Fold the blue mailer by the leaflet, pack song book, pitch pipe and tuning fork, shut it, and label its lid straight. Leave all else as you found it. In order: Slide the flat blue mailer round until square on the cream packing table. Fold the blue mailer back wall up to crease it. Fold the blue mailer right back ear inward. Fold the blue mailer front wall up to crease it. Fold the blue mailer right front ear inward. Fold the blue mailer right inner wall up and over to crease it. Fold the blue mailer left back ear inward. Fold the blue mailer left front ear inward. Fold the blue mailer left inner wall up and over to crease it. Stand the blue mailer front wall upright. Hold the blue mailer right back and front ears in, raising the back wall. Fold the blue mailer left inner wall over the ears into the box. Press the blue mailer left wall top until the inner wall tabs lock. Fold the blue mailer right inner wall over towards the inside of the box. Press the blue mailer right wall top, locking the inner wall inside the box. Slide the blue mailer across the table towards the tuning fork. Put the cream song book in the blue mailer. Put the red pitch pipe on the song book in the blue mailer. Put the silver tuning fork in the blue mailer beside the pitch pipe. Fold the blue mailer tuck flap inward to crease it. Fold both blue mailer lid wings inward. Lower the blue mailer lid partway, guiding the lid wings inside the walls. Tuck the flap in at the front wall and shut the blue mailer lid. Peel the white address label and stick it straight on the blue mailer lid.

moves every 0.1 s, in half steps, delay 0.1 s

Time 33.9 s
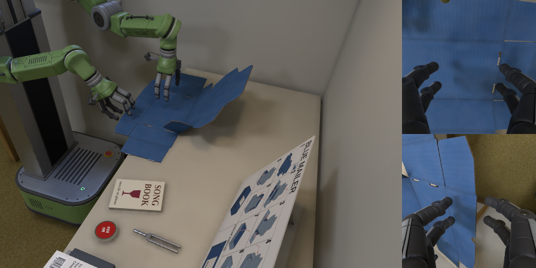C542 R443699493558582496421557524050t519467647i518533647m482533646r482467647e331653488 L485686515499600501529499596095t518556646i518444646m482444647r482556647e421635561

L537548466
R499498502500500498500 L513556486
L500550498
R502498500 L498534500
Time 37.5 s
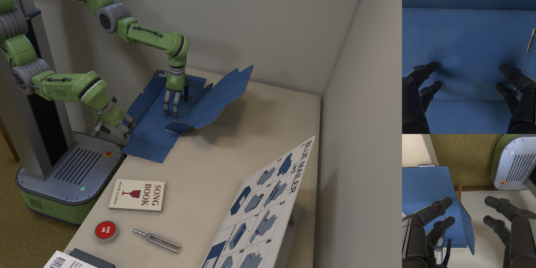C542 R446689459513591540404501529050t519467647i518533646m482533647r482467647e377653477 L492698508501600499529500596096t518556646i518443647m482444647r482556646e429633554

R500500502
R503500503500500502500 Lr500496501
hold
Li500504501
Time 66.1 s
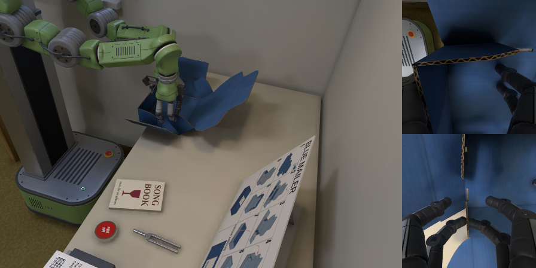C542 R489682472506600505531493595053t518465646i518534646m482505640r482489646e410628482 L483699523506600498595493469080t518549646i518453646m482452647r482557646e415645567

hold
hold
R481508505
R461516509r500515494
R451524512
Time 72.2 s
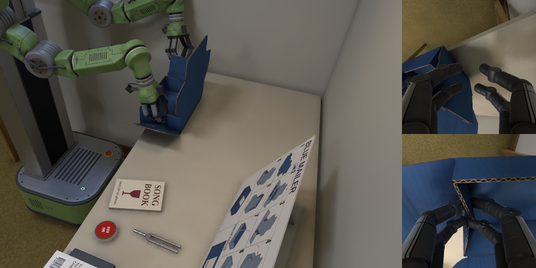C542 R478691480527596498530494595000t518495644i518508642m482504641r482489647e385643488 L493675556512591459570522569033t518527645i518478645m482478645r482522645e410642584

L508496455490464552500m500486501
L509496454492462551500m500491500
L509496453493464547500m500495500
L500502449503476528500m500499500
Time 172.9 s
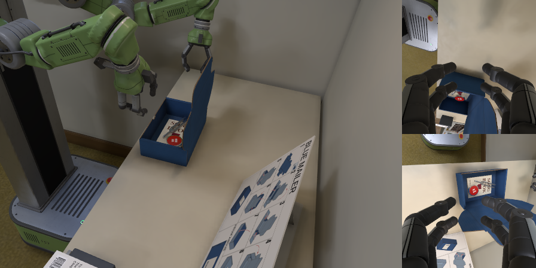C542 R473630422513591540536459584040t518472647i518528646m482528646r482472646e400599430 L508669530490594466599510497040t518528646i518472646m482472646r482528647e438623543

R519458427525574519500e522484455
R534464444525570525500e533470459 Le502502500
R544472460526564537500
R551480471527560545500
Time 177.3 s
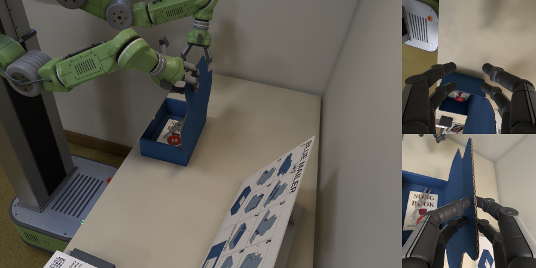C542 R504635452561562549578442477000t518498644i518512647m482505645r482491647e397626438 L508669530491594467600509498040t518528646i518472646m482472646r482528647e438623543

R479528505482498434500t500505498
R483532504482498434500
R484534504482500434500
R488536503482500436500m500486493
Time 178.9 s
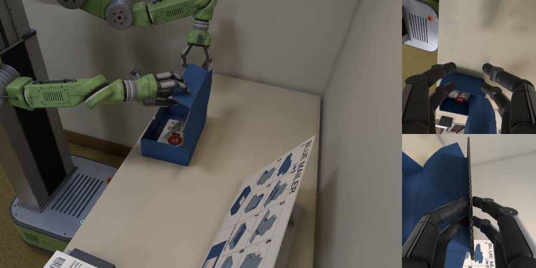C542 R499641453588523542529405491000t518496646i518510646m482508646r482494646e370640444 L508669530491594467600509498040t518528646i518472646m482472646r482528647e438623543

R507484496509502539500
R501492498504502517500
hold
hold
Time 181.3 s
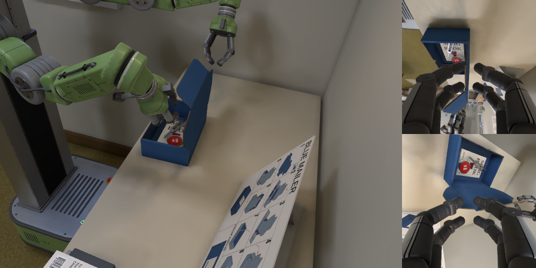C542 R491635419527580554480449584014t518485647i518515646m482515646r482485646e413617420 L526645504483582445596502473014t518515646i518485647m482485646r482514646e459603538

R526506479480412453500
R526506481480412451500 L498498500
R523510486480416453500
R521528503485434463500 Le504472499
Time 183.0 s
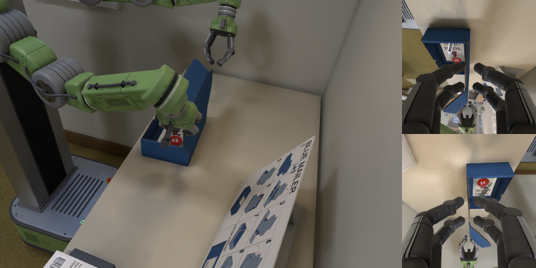C542 R501644416513582556403498525014t518485647i518515646m482515646r482485646e427615415 L526645504483582445596502473014t518515646i518485647m482485646r482514646e459599538

hold
R500518516499502494500 L485518489499498494500
R502540534498502490500 L474540479498496490500
R502554543498502492500 L472554470498496492500
R503548538499506496500 L482548467499492496500
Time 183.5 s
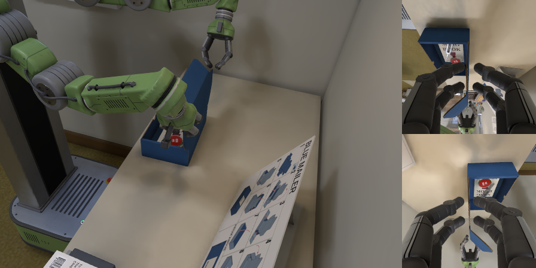C542 R501649419516582555403502526014t518485647i518515646m482515646r482485646e425619418 L524649502486582444597499474014t518515646i518485647m482485646r482514646e455604538

R496532526502530501500 L485534479499468502500
R487512515505558505500 L482514492498442507500
R478500510508574506500 L475500500496426509500
R474498511508576506500 L471496501496424509500
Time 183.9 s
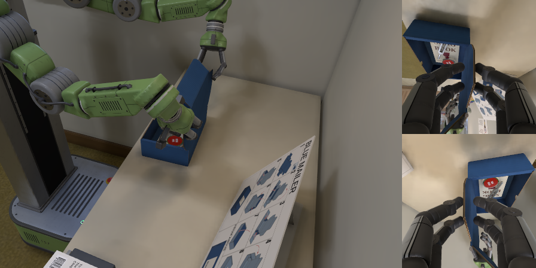C542 R502656425527581552411501545014t518485647i518515646m482515646r482485646e417628423 L521656497498582442600499496014t518515646i518485647m482485646r482514646e444613537

R475498514510576506500 L473498498494424510500
R480500517512576505500 L474498494492424510500
R482502521514576505500t500503499 L475500490490424511500t500497500
R484502527514576505500 L473502484488426511500t500495499m500502500
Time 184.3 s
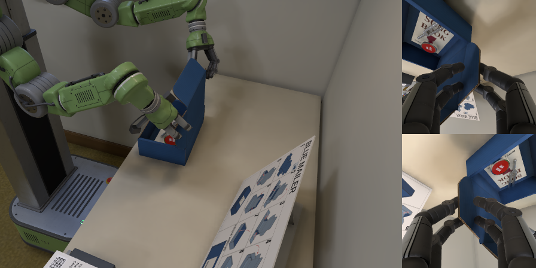C542 R498655427548580536448493585017t518482648i518515646m482516647r482485646e403637431 L516656497524580445587507548017t518518647i518485647m482483647r482514646e425620537

R484502529515576504500t500505498 L473502482488426509500m500503500
R487500530517574502500m500497499 L474502479486424510500t500494498m500503499
R491500531516574498500t500506498 L478502477485424508500t500494498m500503499
R495500532516574496500t500504499i500499500r500501500 L481502472485426506500t501493498
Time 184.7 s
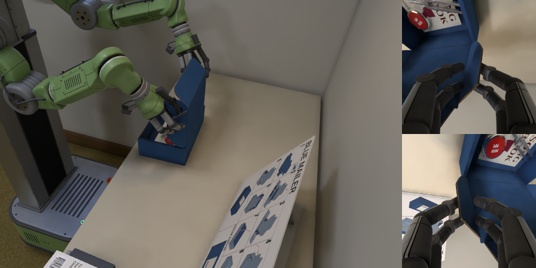C542 R495656431560579514499483598016t518483647i518515646m482516647r482485646e391641439 L512656495545579458549518585016t518518648i518485647m482484647r482515646e410623537

R500502533515576494500t500506498i500494498m500492497r500506498 L487502470484426502500m500503499
R506500534515576494500t500508497i500489496m500487495r500511496 L490502469484424500500
R508502533515576492500 L492502469484424500500m500503499
R509500527512566491500t500506498i500495498m500491497r500504499 L495500470485434499500m500504499
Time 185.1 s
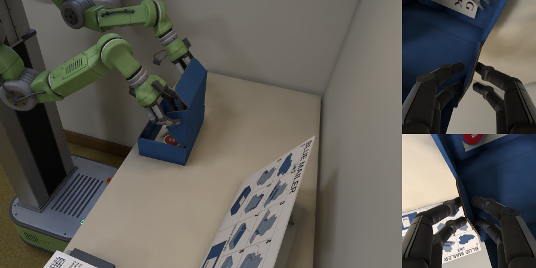C542 R495656437563576488549472583008t518485646i518509645m482515646r482490644e387642444 L509656490561576479498528596013t519514647i518485647m482484647r482515646e403623537

R502500510505518497500t500503499i500501501m500494498r500498501 L497500488494482499500t499497499
R496498491498464500500t500502500i500504502m500497499r500496502 L500500508502534500500m500505498
R489498480493436504500t500501500i500505502m500499500r500495502 L499498521508564500500
R490498478491430504500t500500501m500500501 L499498521510570500500t500498499
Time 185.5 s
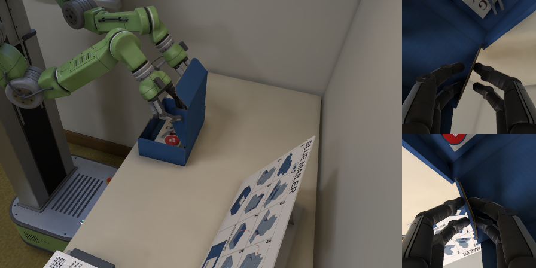C542 R497656439563576482560468574004t518487646i518507644m482512645r482493644e387642445 L509656487563576484484532593012t518513646i518485647m482484647r482515646e404622536

R495498479491430504500i500503501r500496501 L505498519510570498500t500499499
R499498478490430502500t500501500m500499500r500499501e521500478 L509500520510570498500m500503499
R501498477488430501500e531498476 L512498522511570495500
R500498475486432501500t500499500i500505501m500503500r500497501e538492472 L510496524513570495500t501500500m500501500
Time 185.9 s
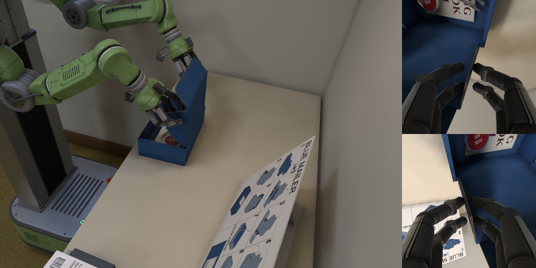C542 R495656436563577509517475595008t518486647i518510645m482512646r482488645e388642441 L510656491550577461532526591012t518513646i518485647m482487646r482515646e406623537

R493486473487438499500t500498500e540486472 L507486527513562493500
R485472471489448498500e536484471 L500474533509552494500t500501500m500500501
R470450468494466499500e527484475 L485452541505534497500t500502501
R460438471496482501500r500499500e518486479 L476436545504518499500m500499500
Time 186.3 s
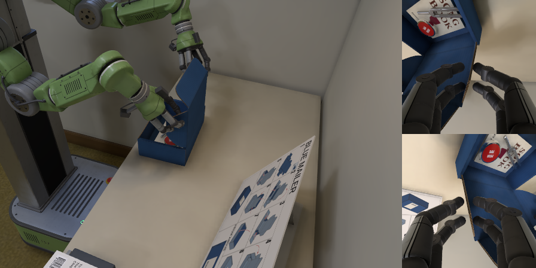C542 R494653430555579528474483595014t518485647i518515646m482514646r482486646e395640436 L511654496533579448569517570012t519513646i518485647m482487646r482515646e415621537

R469454481 L481452531
R486480493 L491480513m500498500
hold
hold
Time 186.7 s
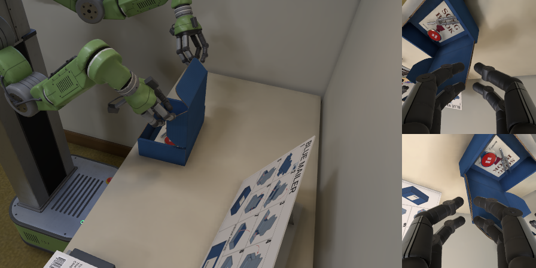C542 R488645426552579531467485593015t518485647i518515646m482515646r482485646e397638433 L508645502530579447575515565014t519515647i518485647m482486646r482515646e416617538

hold
hold
R503500495491478498500t500494500i500506500m500506500r500494500 L505500503507522494500t500506500i500494500m500494500r500506500
R510502489483454496500t500489500i500512500m500512500r500488500 L515502504514546488500t500511500i500489500m500489500r500512500
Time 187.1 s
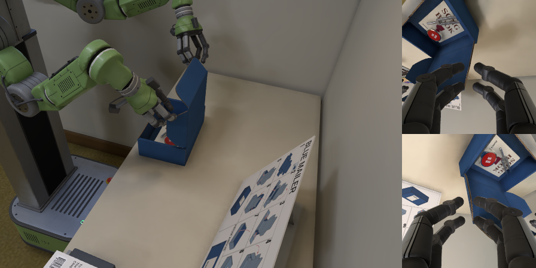C542 R489645426552579531467485593015t518485647i518515646m482515646r482485646e397638433 L508645502529580447575515565014t519515647i518485647m482485646r482515646e416617538

R517504486479444497500t500485500i500516500m500516500r500484500 L524502504517556486500t500515500i500484500m500484500r500516500
R519504485479442497500t500488500i500513500m500513500r500487500 L524504504518558487500t500512500i500487500m500487500r500513500
R519502485479442497500 L522502505518558487500r500508500
R515502486476444496500 L520502505518556487500
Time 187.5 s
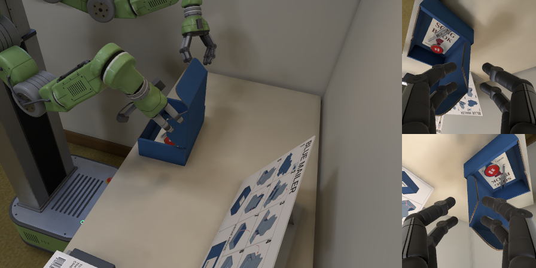C542 R491646424541583537436497577044t518470647i518530646m482529647r482471647e406634428 L512646503517583447594503535043t519530647i518471647m482471647r482529646e427615538

R513502486476444496500 L517502504517556486500
R514502488478444495500 L517500504519556485500
R516500488479444497500 L519500502519556485500
R516502488479444497500 L519502502518556487500
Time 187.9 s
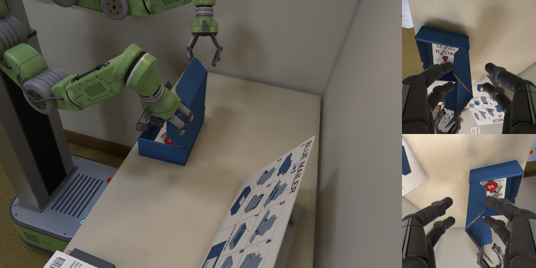C542 R495647421528588538410509544050t518467647i518533646m482533646r482467647e415628425 L516647504505588453599491494049t519532647i518467647m482467647r482532646e438611537

R516502488478444495500 L519504503518556487500
R516502488476444496500 L519502502517556486500
R513502493476446496500 L515502501517556486500
R510504500481450497500 L509506496517552486500
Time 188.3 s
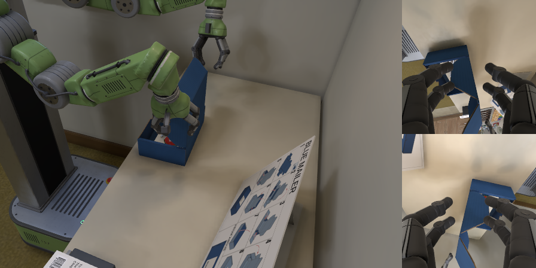C542 R498648418515594532401515502050t518467647i518533646m482533646r482467647e423622424 L521648505497593464587485453049t519533647i518467647m482467647r482532646e448608534

R510516516487468497500 L502518481512534491500
R510526531 L496528468
R508526539 L490526459
R504518542 L486520458
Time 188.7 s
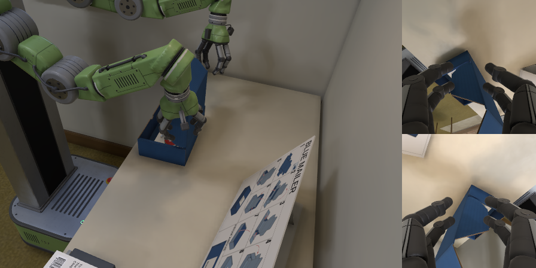C542 R501652420509596526404515477050t518467647i518533646m482533646r482467647e427620426 L522652501494596473571485431049t519533647i518467647m482467647r482532646e451609530

R502508543 L484510461
R502502541 L484502461
R501498539 L485498463
R497500538 L483498465
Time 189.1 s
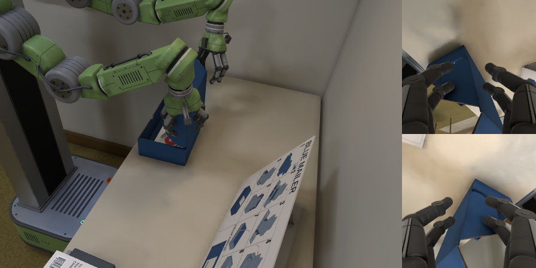C542 R503655429510596525404516477050t518467647i518533646m482533646r482467647e426622430 L520655493495596473572485432049t519533647i518467647m482467647r482532646e449611527

R477504530 L467504483
R454508522 L451508502
R440510517 L441512512
R440514515 L440514515
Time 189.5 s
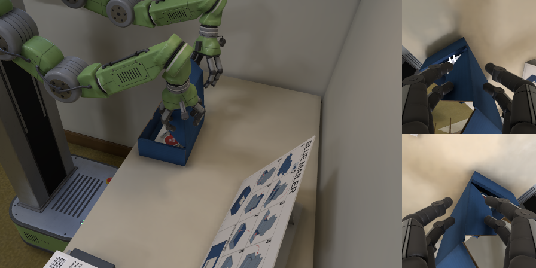C542 R499656435510596525404516477050t518467647i518533646m482533646r482467647e423625434 L514656489495596473571485432049t519533647i518467647m482466647r482533646e444613526

R446524513 L446524513m500502500
R453536511 L453536511
R465548509 L465548509
R473554507 L473554507
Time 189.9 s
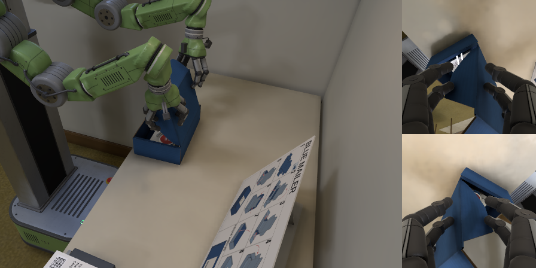C542 R488660438510596525404516477050t518467647i518533646m482534646r482466646e413632436 L503660492495596473572484432049t519533647i518467647m482467647r482534646e433619529

R477556506m500498500r500502500 L477556506
R479552505r500503500 L479552505
R484534504m500497500 L484534502
Rr500504500 Lr500496501
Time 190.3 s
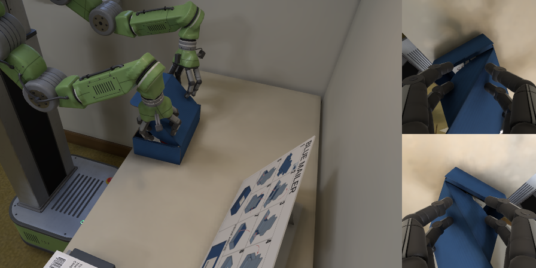C542 R483671439510596526404516477050t518467647i518533646m482535647r482465646e406637437 L498671494495596473572485432049t519533647i518467647m482466647r482535646e428625531

Rm500496500r500505500 Lm500503500
Rm500496500
R498496499 Lr500496500
R495468489m500495499r500506500 Lm500504499r500496500
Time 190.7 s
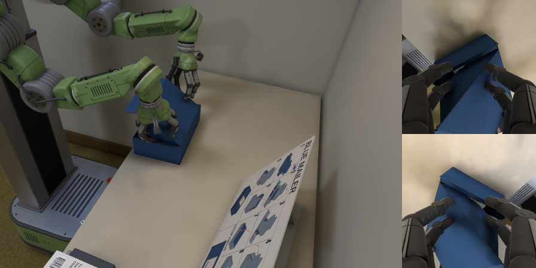C542 R482673439510596526404516477050t518467647i518533646m482535647r482465646e404638438 L497673494495596473572484432049t519533647i518467647m482465647r482534647e427625531

R495436479
R497418486r500502500 Lm500505499r500495500
R500420500r500498500
R497426515499504502500m500501500r500497500 Lr500495499
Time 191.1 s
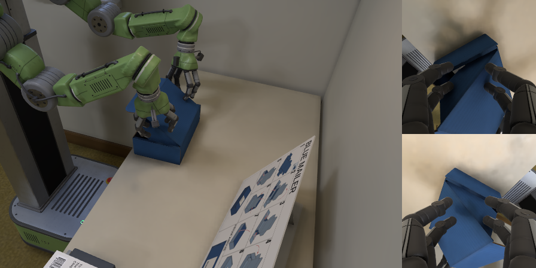C542 R482663437510596526404516477050t518467647i518533646m482531646r482470647e407635436 L497673494495596473572484432049t519533647i518467647m482466647r482534647e427625531

R488434536493516504500m500502500 Lm500505499
R479446559487528505500m500503500 Lr500494499
R471468577483538506500 Lm500505499
R466488587481544507500 Lm500505499
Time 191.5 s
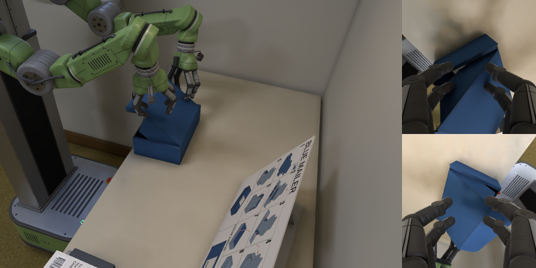C542 R480650444510598520402513487050t518467647i518533646m482532646r482467646e405623440 L497673494495596473572484432049t519533647i518467647m482466647r482535647e427625531

R465498591479548507500
R470504588481544507500 Lr500493500
R482518577487532505500
R491532558493520504500 Lr500492500
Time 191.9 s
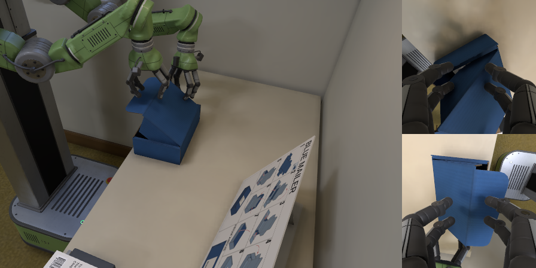C542 R474649462508600502402508518050t518467647i518533646m482533646r482467646e400620449 L497673494495596473572484432049t519533647i518467647m482467646r482535647e427625531

R499540531 Lr500492499
R500534508500502500500 L503490503m500505500r500491499
R500520500 L517462510
R498504499 L535442508
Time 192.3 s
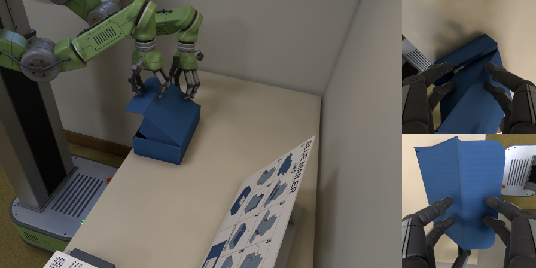C542 R473657469506600498404507526050t518467647i518533646m482533646r482467646e400623452 L498673494495596473572484432049t519533647i518467647m482468646r482533647e427625531

L557442490r500501500
L566462465499496502500m500499500r500505501
L559486438491484506500m500496500r500506501
L545504421487474507500r500504500
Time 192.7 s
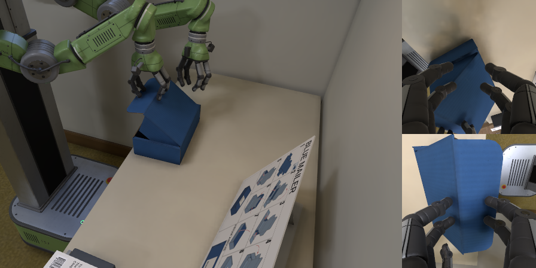C542 R473657469507600498404507526050t518467647i518533646m482533646r482467646e400624452 L506663494495596473572485432049t519533647i518467647m482471646r482528646e438618528

L535512415486468510500
L531514414486468510500
Ri500499501 L531518414485470508500
L529522415485470508500
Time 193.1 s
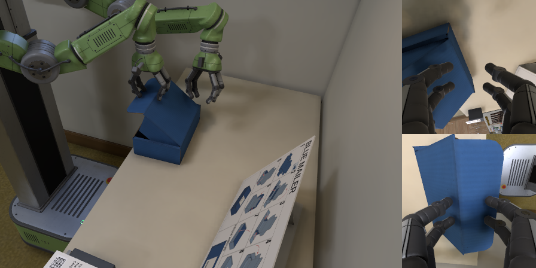C542 R473657469507600498404507526050t518467647i518533646m482533646r482467646e400624452 L516664477493593464584486447049t519533647i518467647m482468646r482532647e447615523

L526528420485470508500
L521534433487474507500
L509542461
L498548484496494499500
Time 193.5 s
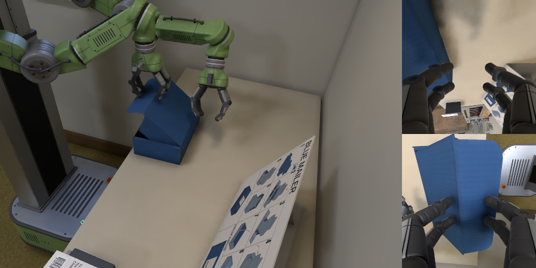C542 R473657469507600498404507526050t518467647i518533647m482533646r482467646e400624452 L522670459495588454594489468049t519533647i518467647m482467646r482533646e453613517

L493552496
Ri500500499 L492544502
L494522501
L496506501
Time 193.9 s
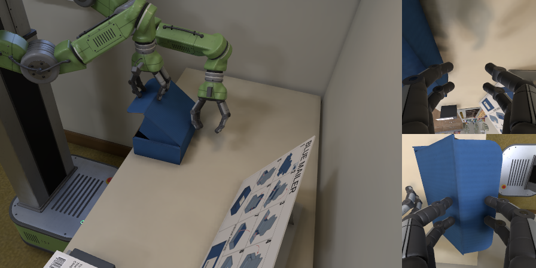C542 R473657469507600498404507526050t518467647i518532647m482533646r482467646e400624452 L522680456496588452595488471049t519533647i518467647m482467646r482533646e453616516

hold
Ri500501500
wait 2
R500500500
hold
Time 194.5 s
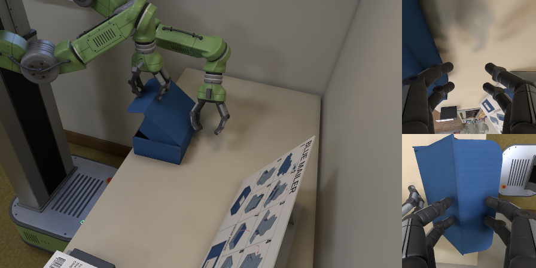C542 R473657469507600498404507526050t518467647i518533646m482533646r482467646e400624452 L521681456497588452595488471049t519533647i518467647m482467646r482533646e453616516

hold
hold
R500502500i500500501m500499501 L492498502
L486498503
R502502500i500499501 L482498502
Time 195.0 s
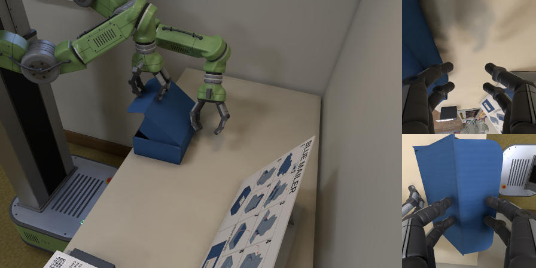C542 R474657469507600498404507526051t518467647i518534646m482534646r482467646e400624452 L521681457497588452595488471049t519533647i518467647m482467646r482533646e452616516

R502506500500502498500i500499500m500498500e502500500 L482500502
R500520500498502492500e485512497 L488498503500502500500
R496534501497500486500e474532496 Le502498500
R504540499496500483500 Li500497500
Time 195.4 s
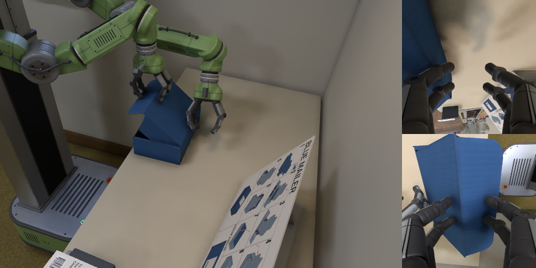C542 R474659469508600498404509527051t518467647i518534647m482534647r482467646e399625452 L518681457497588452595488471047t519533647i518469647m482467646r482533646e450618517

R517534494496500483500
R529528491499500494500m500497499 Li500496500
R534522490502500508500m500496499 Li500495500
R525514492i500496499m500495499 Li500494500
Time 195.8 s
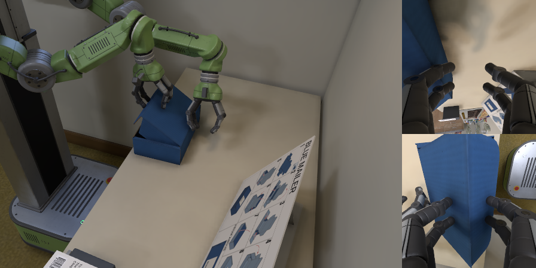C542 R477666468517598495405518526053t518467647i518536647m482536647r482467646e397631452 L518681457496588452595488470046t519533647i518470646m482467646r482533646e450618517

R511506495501500504500m500494499
Rt500503499i500495499r500504499 Li500494501
Rt500507499i500491499m500491499r500509499 Li500494501
R498502500499502496500
